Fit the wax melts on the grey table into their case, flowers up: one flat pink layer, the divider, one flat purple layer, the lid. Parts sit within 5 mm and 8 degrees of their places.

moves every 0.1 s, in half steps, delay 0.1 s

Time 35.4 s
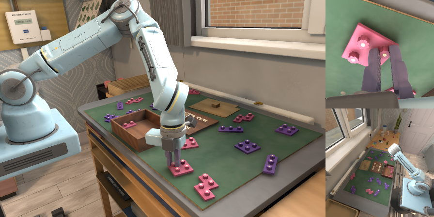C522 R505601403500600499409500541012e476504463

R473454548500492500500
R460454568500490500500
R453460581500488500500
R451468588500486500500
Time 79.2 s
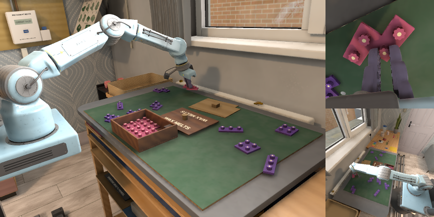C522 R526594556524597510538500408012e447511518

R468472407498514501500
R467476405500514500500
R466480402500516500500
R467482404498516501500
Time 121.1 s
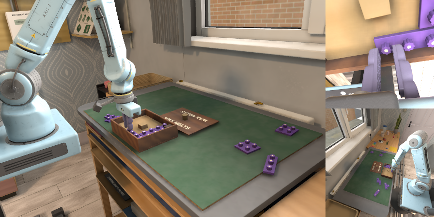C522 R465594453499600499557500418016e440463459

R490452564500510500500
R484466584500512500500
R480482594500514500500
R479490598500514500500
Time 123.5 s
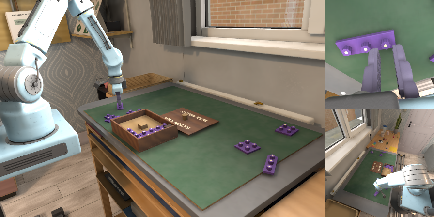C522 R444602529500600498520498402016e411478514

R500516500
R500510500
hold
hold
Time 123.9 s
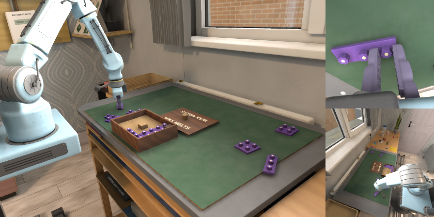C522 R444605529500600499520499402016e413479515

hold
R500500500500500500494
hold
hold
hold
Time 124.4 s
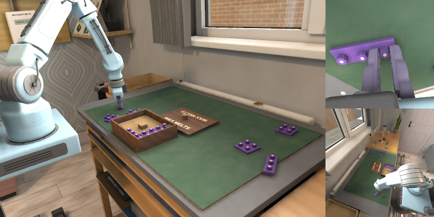C522 R444605529500600499520499402013e413479515

R501492498
R506476492500498500497
R518462476500494500500
R534456454500490500500e509468462
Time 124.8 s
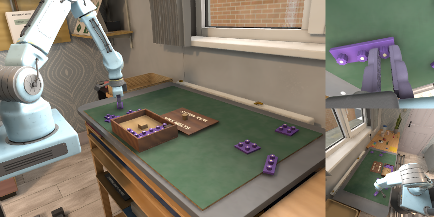C522 R445602528500600499521499402012e413476512

R549458433500486500500e525466451
R556462423500484500500
R559470418500482500500
R561476417500482500500
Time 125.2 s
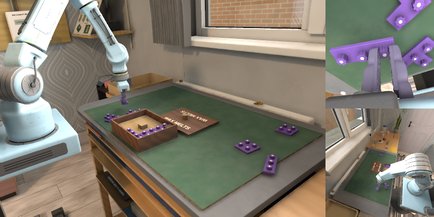C522 R458592511500600499533499406012e420469500

R562480414500482500500
R562482414500482500500
R562486414500482500500
R562490414500482500500
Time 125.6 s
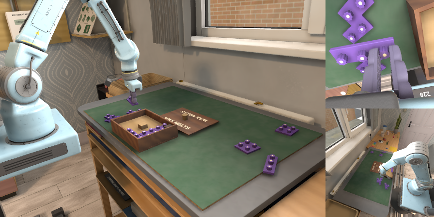C522 R471588493500600500546500411012e430466486

R561496417498482501500
R556502423498482501500
R544510439499486498500
R526516463499492498500
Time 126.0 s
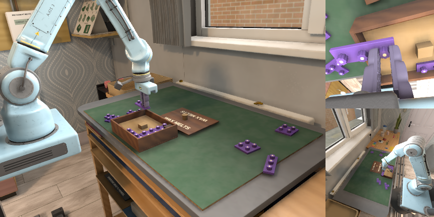C522 R482588478499600499556500417012e440467476

R512516484
R505510494
hold
hold
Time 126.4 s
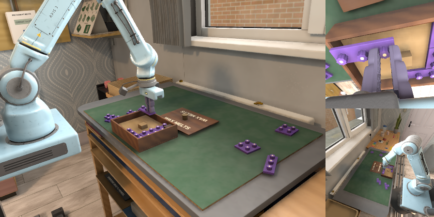C522 R484591474499600499558499418012e443469475

R498514501
R500530500502500499500
R500534500
R500528500
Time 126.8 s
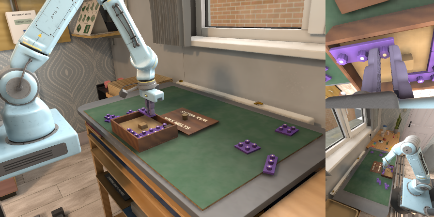C522 R484595474500600500558500418012e447472475

R500518506
R502510508
R502504506
hold
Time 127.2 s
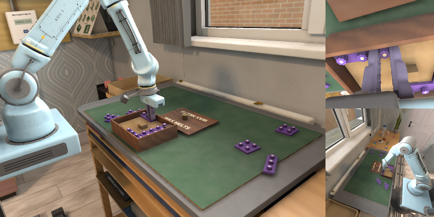C522 R484599475500600500558500418012e449473475

R501502502
hold
hold
R501502502500500500505
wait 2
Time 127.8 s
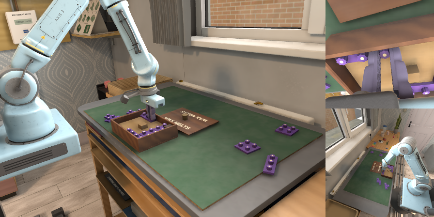C522 R484599475500600500558500418015e449474476

hold
hold
R498498501
R498490501e490494507
R500478500
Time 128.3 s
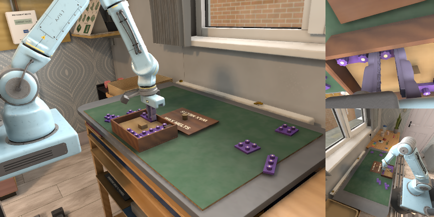C522 R484598475500600500558500418017e448473476

R500468500
R499458498
R500458500
R501468502
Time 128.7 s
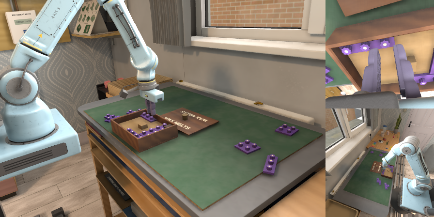C522 R484591475500600500558500418017e442468476

R500482500
hold
hold
hold
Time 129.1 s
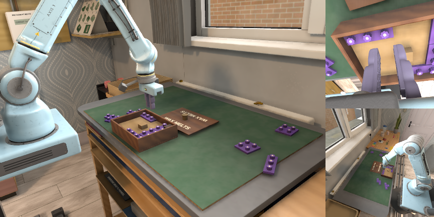C522 R484588475500600500558500418017e440467476

B500497500
B500491500
B500482500
B500473500
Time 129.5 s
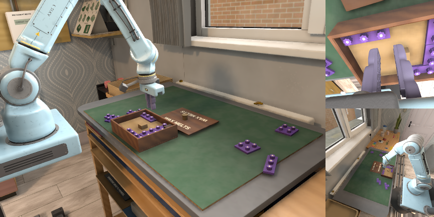C522 R486588473500600500558500418017e442467473

B501464500
B501456500
B500449500
B500443500
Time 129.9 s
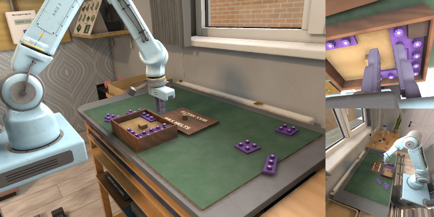C522 R499588455500600500558500418017e453467458

R502500499 B501439500
B501435499
B501433499
B501433500
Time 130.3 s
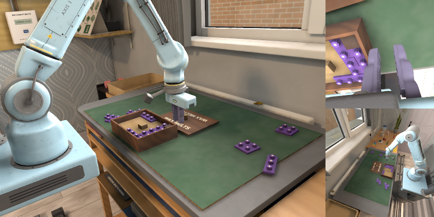C522 R516588431500600500557500418017e469467435

B501434500
B501437500
B500440500
B500444500
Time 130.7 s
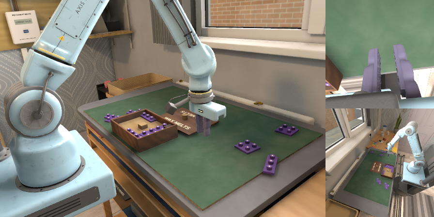C522 R529588412500600500557500418017e485467412

B501451500
B501458500
B500465500
B500473500
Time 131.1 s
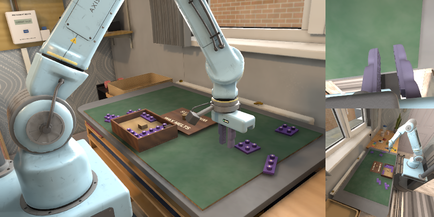C522 R541588396500600500557500418017e496467396

B501483500
B500492500
hold
hold
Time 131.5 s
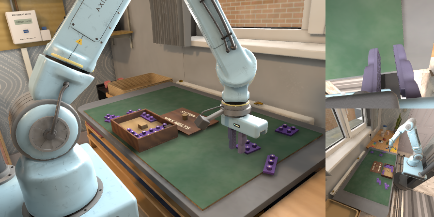C522 R543588392500600500557500418017e499467392

hold
hold
hold
hold
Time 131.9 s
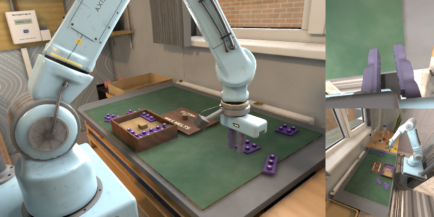C522 R543588392500600500557500418017e499467393

R505488503500502500505
R515478508500504500500
R535482519500510500500
R555492529501518502500
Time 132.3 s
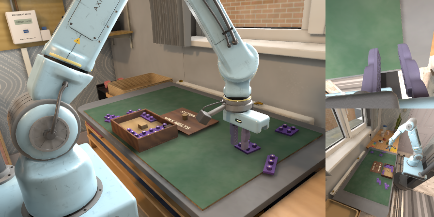C522 R549584395500600500553500415022e498467394

R572506537501522502500
R579518541501524502500
R579532541500524500500
R574540538500524500500
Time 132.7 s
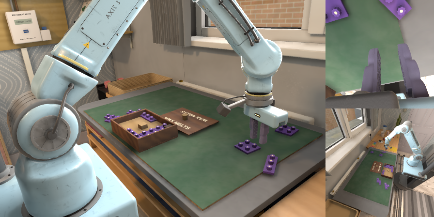C522 R563588403499600500539500408022e507477401

R559548530500520500500
R542552523500514500500
R522544512
R509530503
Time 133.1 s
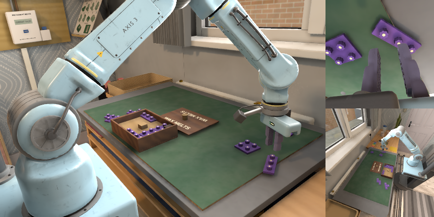C522 R573598408498600499529500404022e515489406

R502514499
R500504500
hold
hold
R498512501500500500496
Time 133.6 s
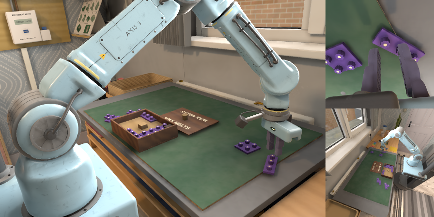C522 R573600408499600500529500404022e516490406

R498522501499500498500
R498526501
R499520502
R500512500
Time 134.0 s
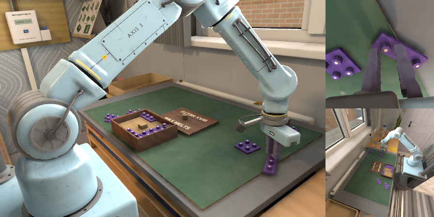C522 R573605408499600499529500404018e518493407

hold
hold
hold
R500500500500500500492
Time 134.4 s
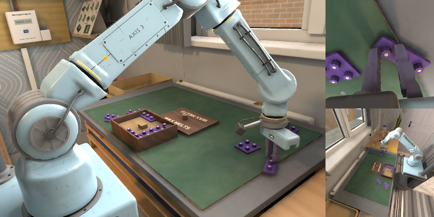C522 R573606408499600499529500404018e518493407

hold
hold
hold
R501496502
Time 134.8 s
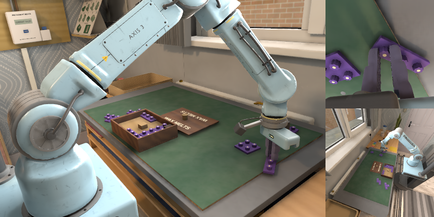C522 R573606408499600499529500404012e518493407

R497482503500502500497
R490468507
R468456520500504500500e459464517
R447452533500508500500
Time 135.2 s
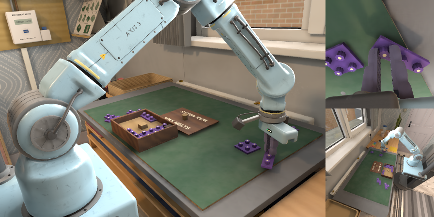C522 R568598411500600499526500404012e513489409

R428454545500512500500
R421464549500512500500
R416472553500512500500
R414478553500514500500
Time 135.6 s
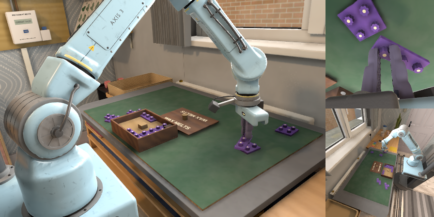C522 R551590422500600500517500401012e498479414

R412482554499514502500
R412486554499514502500
R414490553500514500500
R412492554500514500500e425484529
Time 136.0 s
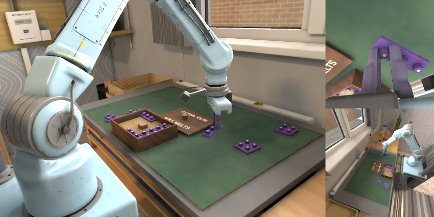C522 R534588432500600499507499400012e483473420

R411494556501514502500e425490529
R411494556501514502500
R412496554500512500500
R412500554500512500500
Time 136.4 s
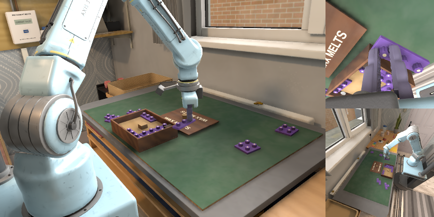C522 R515586444500600500497500400012e467471425

R412504556500514500500
R412506554500514500500
R417510550501512502500
R429514542501510502500
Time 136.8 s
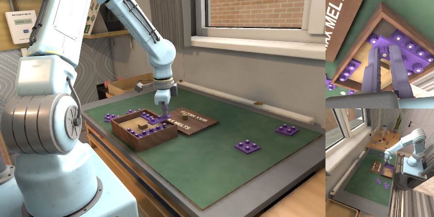C522 R496587455500600500487500401012e452472429

R453518531500508500500
R474518516500504500500
R490512507
R496504501
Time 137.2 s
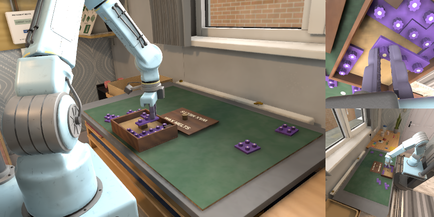C522 R489591460500600500483500401012e447474432

hold
hold
R502512499500502500500
R502524499500504500500
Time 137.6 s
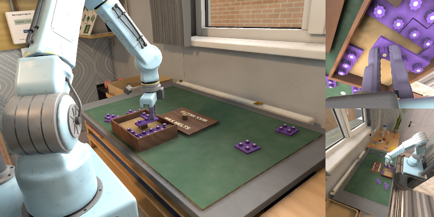C522 R489592460500600500483500402012e448475433

R500526500500504500500
R500522500
R500512500
hold
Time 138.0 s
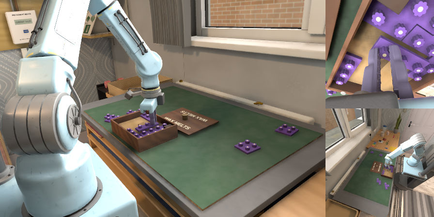C522 R489597460500600500481500402012e449478435

hold
R500500500
hold
R500504500
R500508500
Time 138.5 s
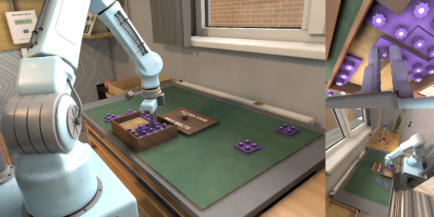C522 R489597460500600500481500402012e450478435

R498510499
R494508495
R494506495
R498504499
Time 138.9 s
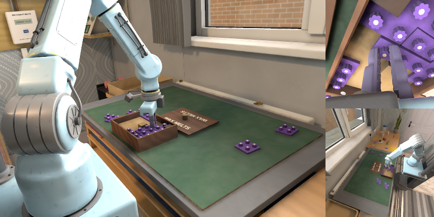C522 R488599459500600500481500402012e450478436

R500504500
hold
hold
R502502499500500500505
hold
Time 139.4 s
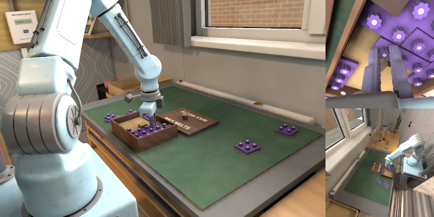C522 R488599459500600500481500402016e450479436

hold
hold
R498498501
R499496502
R501486502e487496498
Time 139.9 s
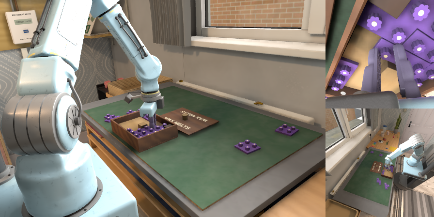C522 R488599459500600500481500402017e450478436

R504466501
R516448499
R543438495
R568444490500498500500
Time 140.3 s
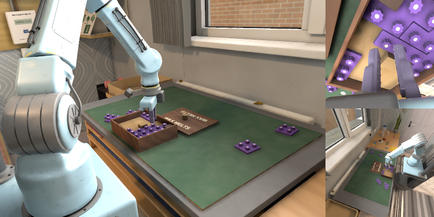C522 R492589459500600500481500402017e448474432

R586456486
R594472486500498500500
R599482489500496500500
R601490488
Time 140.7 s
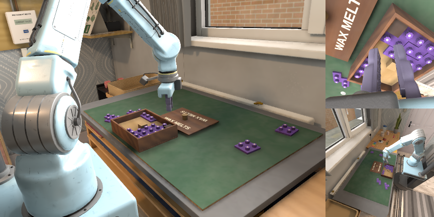C522 R509582457500600500483500402017e460473429

R600496486500498500500
R600500486500498500500
R602504486500498500500
R600508486500496500500
